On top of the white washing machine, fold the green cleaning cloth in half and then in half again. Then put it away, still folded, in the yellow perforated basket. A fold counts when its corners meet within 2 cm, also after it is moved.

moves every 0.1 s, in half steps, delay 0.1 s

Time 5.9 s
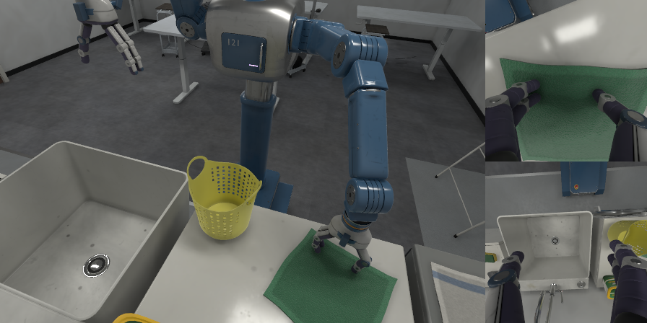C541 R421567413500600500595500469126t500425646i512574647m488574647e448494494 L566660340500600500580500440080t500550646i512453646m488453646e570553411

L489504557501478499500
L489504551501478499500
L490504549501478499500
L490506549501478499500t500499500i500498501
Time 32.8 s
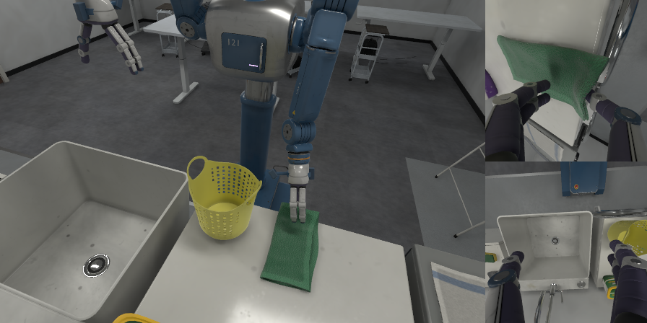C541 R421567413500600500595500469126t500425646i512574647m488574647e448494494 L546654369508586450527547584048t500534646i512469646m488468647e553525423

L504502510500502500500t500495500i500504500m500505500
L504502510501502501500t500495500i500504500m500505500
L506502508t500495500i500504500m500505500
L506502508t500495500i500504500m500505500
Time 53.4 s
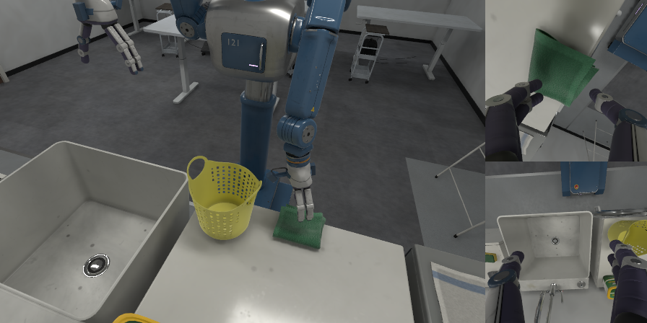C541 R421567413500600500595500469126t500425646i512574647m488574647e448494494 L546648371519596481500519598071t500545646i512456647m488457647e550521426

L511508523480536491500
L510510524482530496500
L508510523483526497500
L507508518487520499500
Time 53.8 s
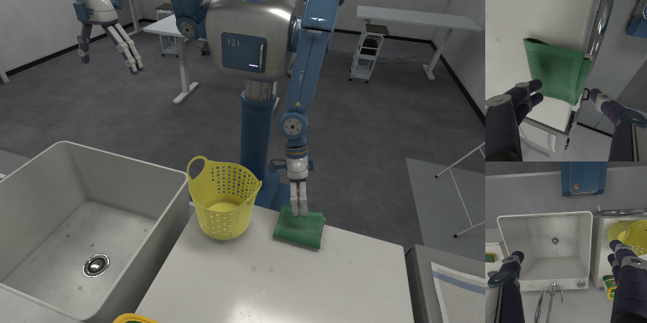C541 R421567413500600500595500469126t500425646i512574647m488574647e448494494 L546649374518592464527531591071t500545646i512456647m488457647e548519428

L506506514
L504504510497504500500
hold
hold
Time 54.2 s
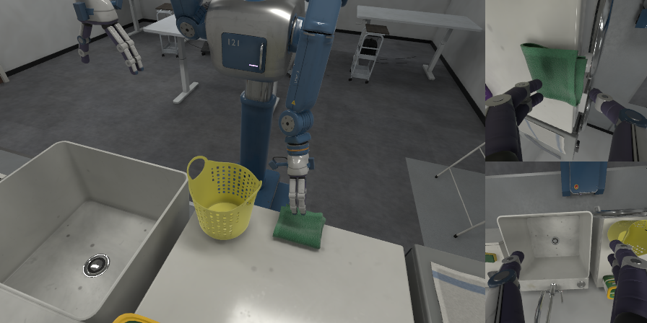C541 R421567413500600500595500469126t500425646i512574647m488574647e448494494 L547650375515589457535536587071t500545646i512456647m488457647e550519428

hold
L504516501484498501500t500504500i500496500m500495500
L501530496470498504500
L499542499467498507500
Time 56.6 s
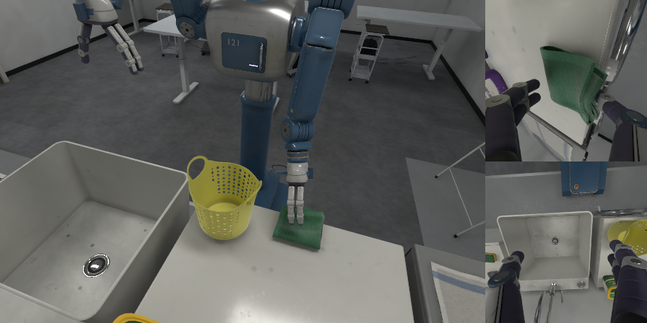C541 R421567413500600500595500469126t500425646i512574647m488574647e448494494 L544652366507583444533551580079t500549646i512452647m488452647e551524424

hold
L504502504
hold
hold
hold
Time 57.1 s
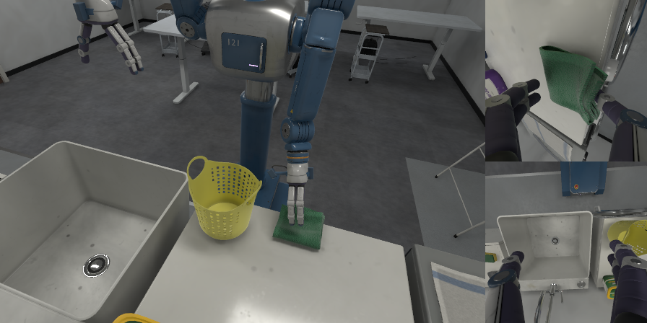C541 R421567413500600500595500469126t500425646i512574647m488574647e448494494 L544652366507583444533551580079t500549646i512452647m488452647e551525423

Lt500498500m500501500
L506502506504500499500t500495500i500504500m500505500
L504502507507500496500
L504502507508500497500i500504500m500505500
L504504507508502497500t500498500i500505500m500505500
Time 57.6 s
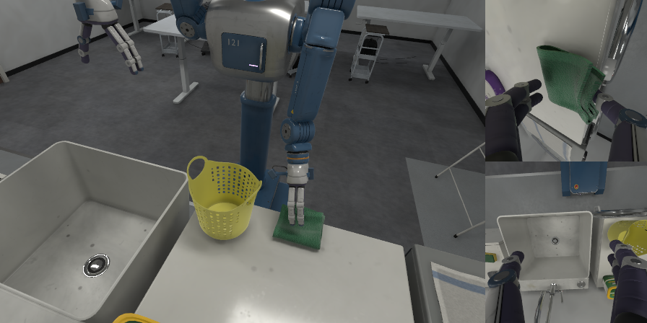C541 R421567413500600500595500469126t500425646i512574647m488574647e448494494 L544652367508584447533548581072t500545646i512455647m488456647e551525424

L504504507508502497500t500496500m500505500
L504504510508502497500t500496500i500505500m500505500
L504504510508500497500t500495500i500505500m500505500
L504506510508500497500t500495500i500505500m500505500
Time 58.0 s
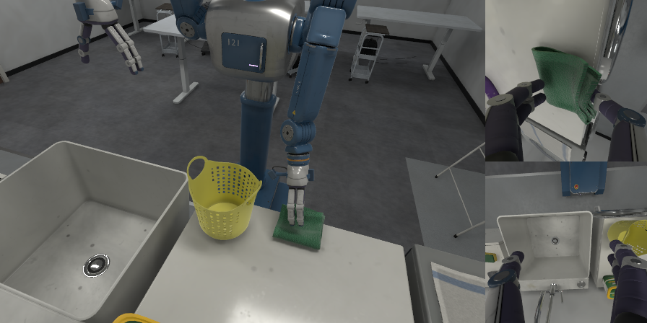C541 R421567413500600500595500469126t500425646i512574647m488574647e448494494 L545653367509588452535542584063t500541646i512460647m488462647e552524424

L504506510508500497500t500495500i500505500m500505500
L506506511508502497500t500495500i500505500m500505500
L507504513507502499500t500495500i500505500m500505500
L508504514507502499500t500495500i500505500m500505500
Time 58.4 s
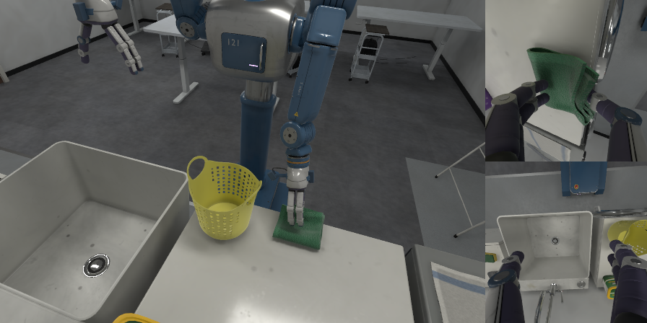C541 R421567413500600500595500469126t500425646i512574647m488574647e448494494 L545654367510590458536536586051t500535646i512466647m488467647e552525423

L507506516510500499500t500495500i500506500m500505500
L507506516510502499500t500495500i500506500m500505500
L507506516508502500500t500495500i500506500m500505500
L507506516510502501500t500495500i500506500m500505500
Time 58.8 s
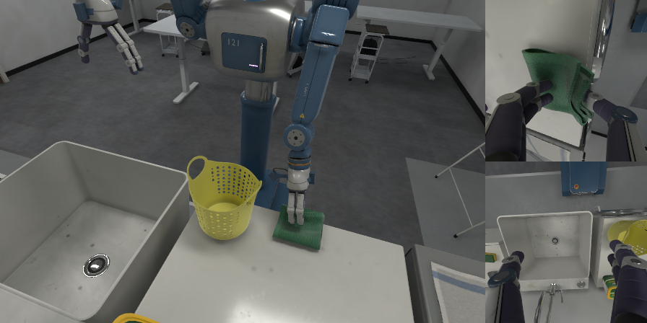C541 R421567413500600500595500469126t500425646i512574647m488574647e448494494 L545654368510593464537531588041t500530646i512471647m488472647e553525423

L508506514510502501500t500495500i500506500m500505500
L510504516510502501500t500495500i500506500m500505500
L510504516510502501500t500495500i500506500m500505500
L510502513508502503500t500495500i500506500m500505500
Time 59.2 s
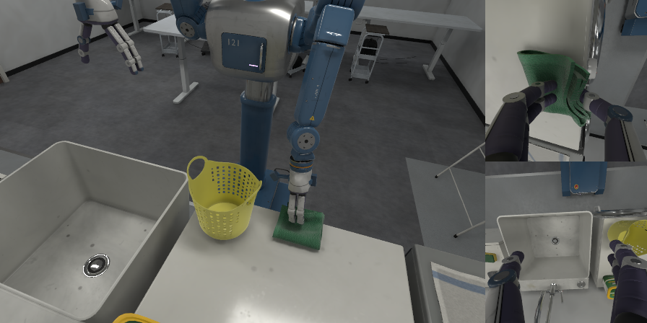C541 R421567413500600500595500469126t500425646i512574647m488574647e448494494 L545655368508596472538523589027t500523646i512479647m488479647e555525423

L510502513508502503500t500495500i500506500m500505500
L510500513508502500500t500495500i500506500m500505500
L510500513507502501500t500495500i500506500m500505500
L508500514504502501500t500495500i500506500m500506500
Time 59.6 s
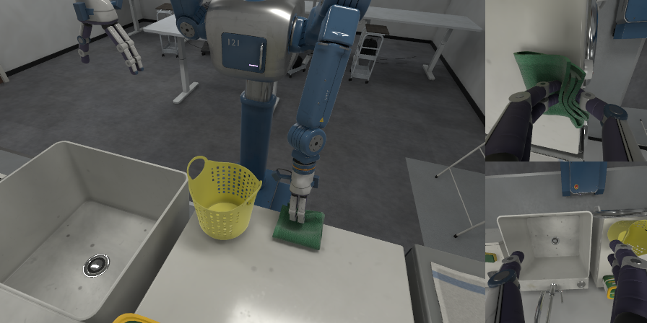C541 R421567413500600500595500469126t500425646i512574647m488574647e448494494 L546655369506597478540518590015t500518646i512486647m488484647e558525422

L510500513504502501500t500494500i500507499m500506500
L510498513t500494500i500507499m500506500
L510498510501500501500t500493499i500508499m500507499
L508498508501500501500t500498499i500508499m500508499
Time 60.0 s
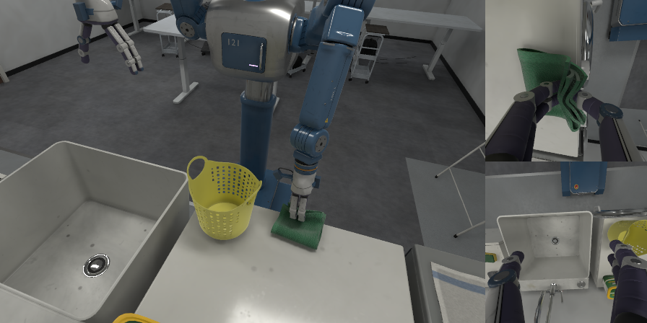C541 R421567413500600500595500469126t500425646i512574647m488574647e448494494 L546655370504598481540516590008t500514647i512490648m488489648e560525422

L507498507i500509499m500508499
Li500504498m500508499
Lm500509498
Lt500489496i500509496m500508496
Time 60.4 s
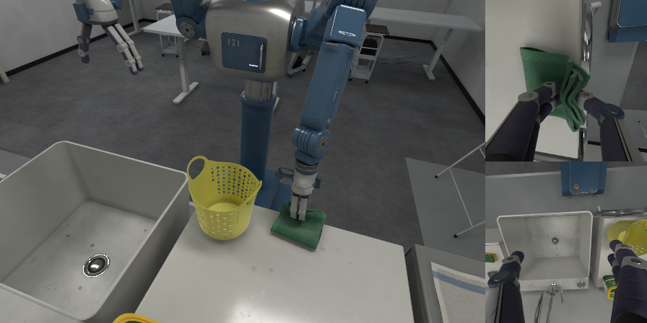C541 R421567413500600500595500469126t500425646i512574647m488574647e448494494 L546655370503598482540516590007t500517647i512492649m488493649e561525422

Lt500483493i500515494m500511494
Lt500478490i500518492m500514492
hold
L506498506
Lt500480491
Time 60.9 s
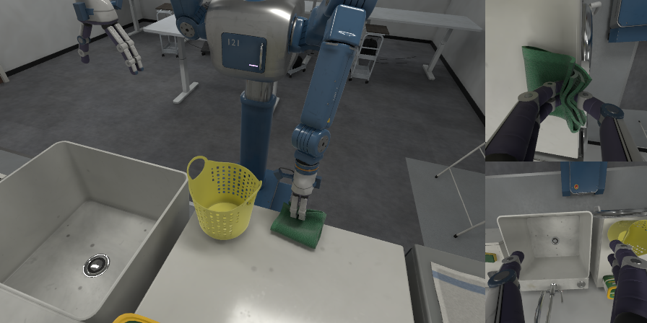C541 R421567413500600500595500469126t500425646i512574647m488574647e448494494 L546655369503598482540516590004t500515646i512494648m488494647e561525422

hold
hold
L506484497501500499500
L500468486
L492450477504500499500
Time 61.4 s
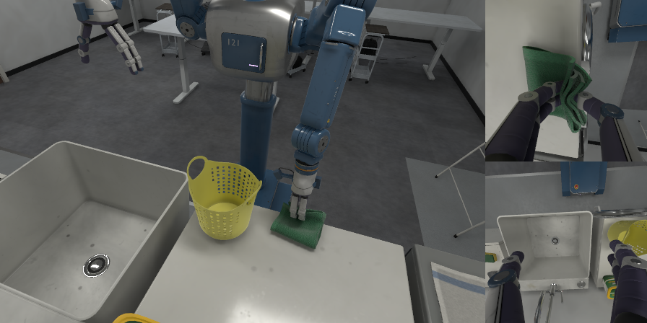C541 R421567413500600500595500469126t500425646i512574647m488574647e448494494 L546654369503598482540515590004t500515646i512494648m488494647e560525422

L489436475507500499500
L487420473507502499500
L487408473504504501500
L490400479501504504500
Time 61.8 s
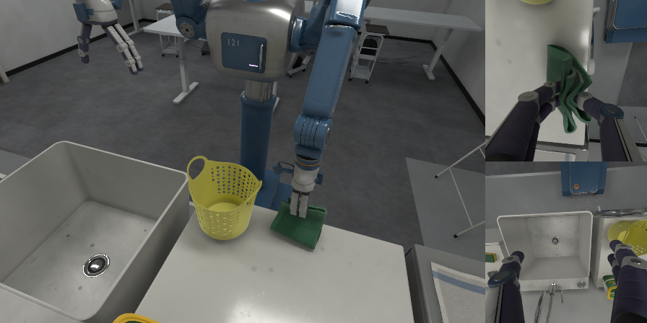C541 R421567412500600500595500469126t500425646i512574647m488574647e448494494 L543644364504599486541512591004t500515646i512494648m488494647e559520425

L492396483499506504500
L493394487499508504500
L489394491497508506500
L483392497497506506500
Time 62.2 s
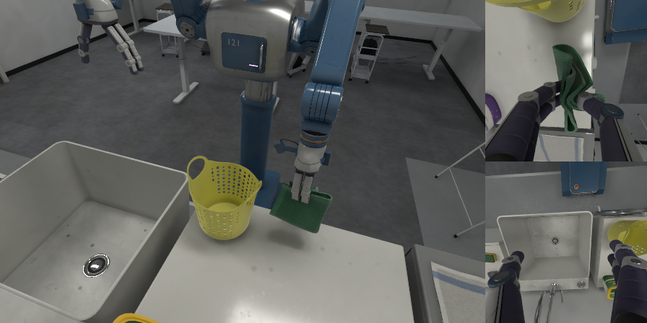C541 R421567413500600500595500469126t500425646i512574647m488574647e448494494 L540620358500599486545512588004t500515646i512494648m488494647e561512433

L477394503499506507500
L469398506499508507500
L458404508499508507500
L441420514499510507500
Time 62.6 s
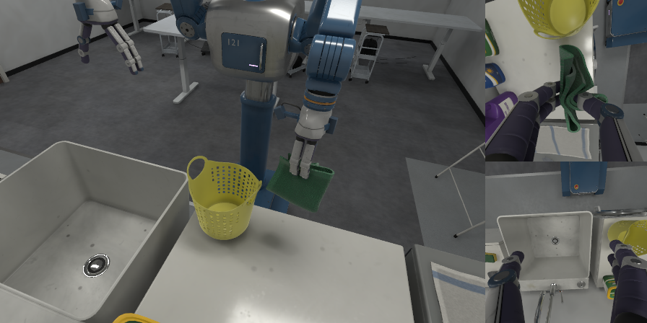C541 R421567413500600500595500469126t500425646i512574647m488574647e448494494 L535599357494599485549516586004t500515646i512494648m488494647e562504441

L424442520500512508500
L411460524499514510500
L408474527500512508500
L414488527501512510500
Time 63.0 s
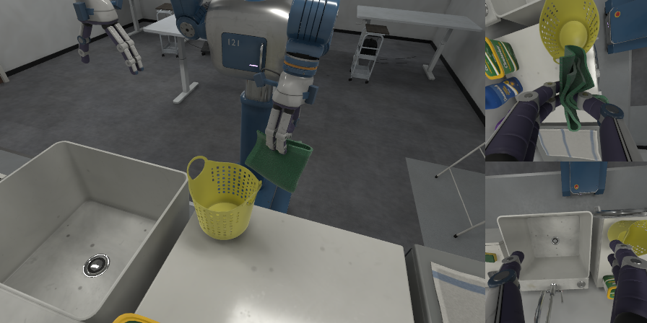C541 R421567413500600500595500469126t500425646i512574647m488574647e448494494 L519585360488598484555520581003t500515646i512494648m488494647e552500448

L424502528503512508500
L435514525501510507500
L445522521501508507500
L453526518501508507500
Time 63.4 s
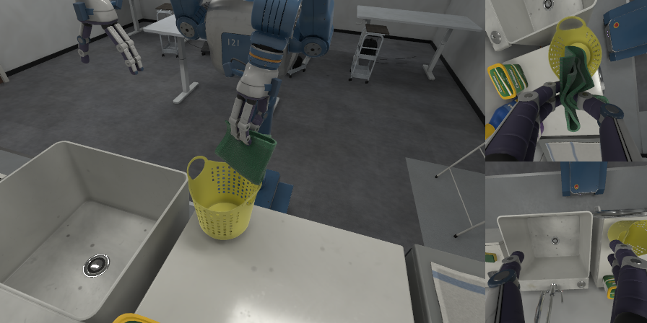C541 R421567413500600500595500469126t500425646i512574647m488574647e448494494 L503585365482597486560522577003t500515646i512494648m488494647e541501451

L462526518503508506500
L473520516
L479516513500504503500
L489508508
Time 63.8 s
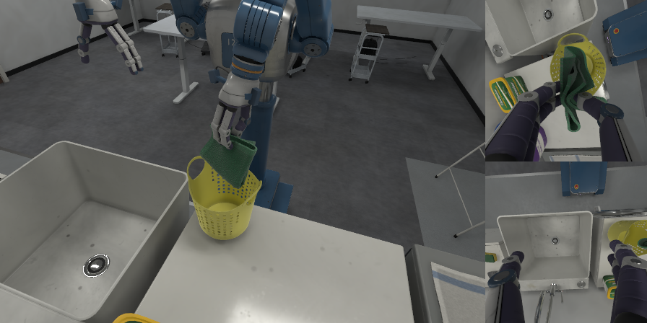C541 R421567412500600500595500469126t500425646i512574647m488574647e448494494 L495590368479597489562522575003t500515646i512494648m488494647e535504451

hold
hold
hold
hold
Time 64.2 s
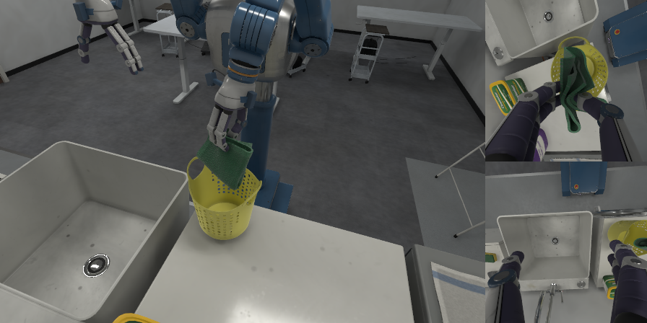C541 R421567413500600500595500469126t500425646i512574647m488574647e448494494 L493592368478597489563523574003t500515646i512494648m488494647e534505451

hold
L500496508
hold
hold
L500498506
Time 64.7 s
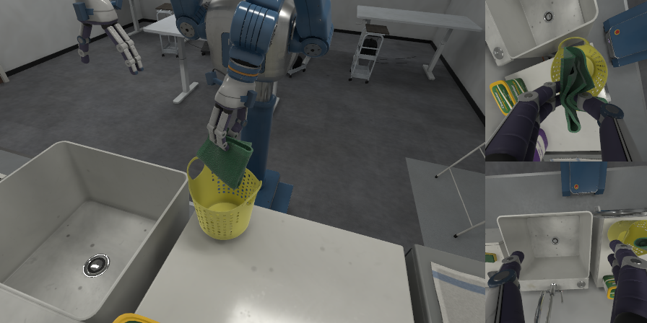C541 R421567413500600500595500469126t500425646i512574647m488574647e448494494 L493591368478597489563523574003t500515646i512494648m488494647e534504451

hold
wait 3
L500510503
L501522501501502499500t500483493i500514494m500512495
L501530499503500497500t500486494i500512494m500510495
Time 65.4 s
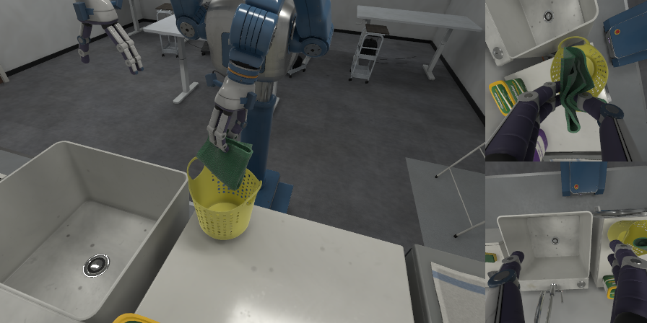C541 R421567413500600500595500469126t500425646i512574647m488574647e448494494 L493593368478597489563523574003t500515646i512494648m488494647e534505451

L501530499503500497500t500487495i500511495m500509496
L501530499501500496500t500488496i500510496m500508497
L500528500t500489496m500508497
L501526501500500497500i500509496m500507497
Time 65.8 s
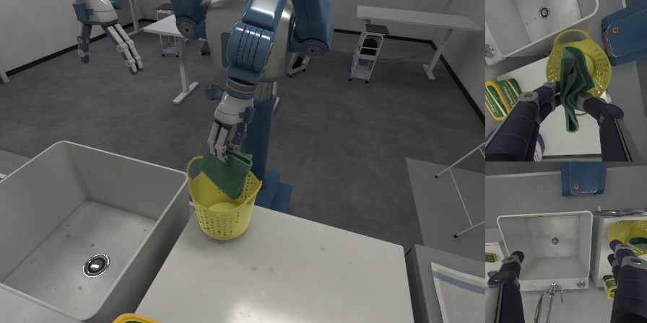C541 R421567412500600500595500469126t500425646i512574647m488574647e448494494 L493600367481598491563520575004t500515647i512493648m488493647e533508447

L501522501t500490496
L500512503501502499500
hold
Lm500507497
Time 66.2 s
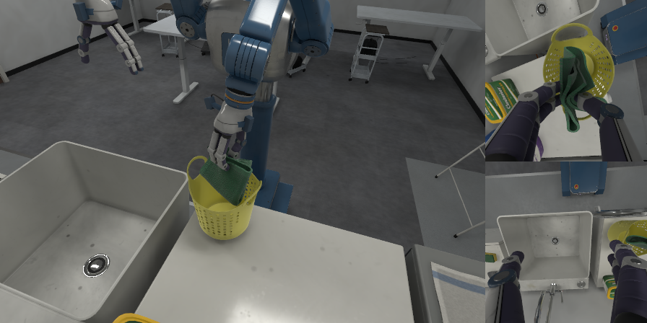C541 R421567412500600500595500469126t500425646i512574647m488574647e448494494 L493604366482598492564518575004t500515647i512493648m488493647e532510445

hold
hold
hold
L500498506503498500500
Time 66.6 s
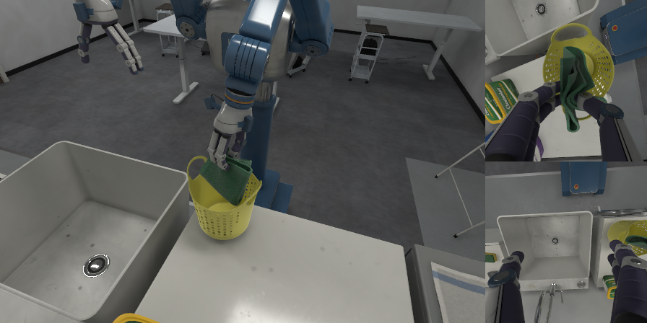C541 R421567413500600500595500469126t500425646i512574647m488574647e448494494 L493604366482598492564518575005t500515647i512493648m488493648e532510444

L503500506508488497500
L504504507517478494500
L504506507521474493500t500491497i500508497
L506508508523474492500
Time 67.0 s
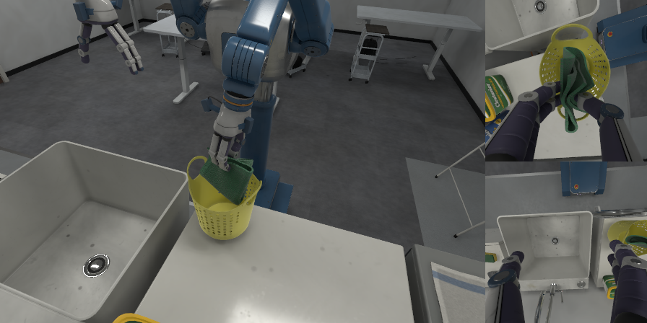C541 R421567413500600500595500469126t500425646i512574647m488574647e448494494 L493605367485599498556510582005t500515647i512494648m488493647e532512442

L506508508523474492500
L504508510523472492500
L503508508523472492500
L503510508524472493500
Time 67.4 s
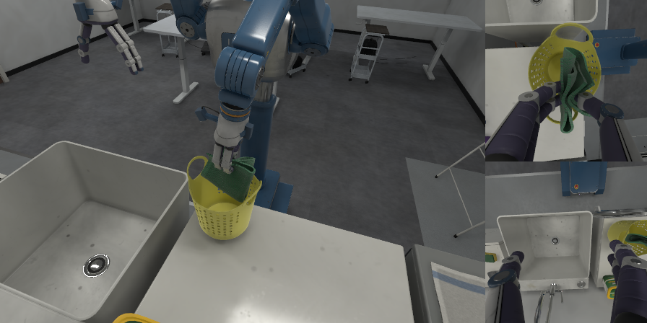C541 R421567412500600500595500469126t500425646i512574647m488574647e448494494 L494607367491599512538492592005t500516647i512494648m488493647e532518436

L504514513525472494500
L508518517527474496500m500506497
L508522520528474497500
L510526524530474499500
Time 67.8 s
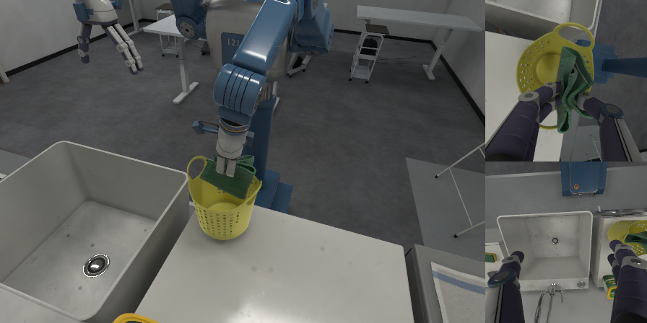C541 R421567412500600500595500469126t500425646i512574647m488574647e448494494 L495610368490596528519474595005t500516647i512494648m488493647e532527429

L513530530531474497500
L514532534533474496500
L514536537534474497500
L514536540534474497500
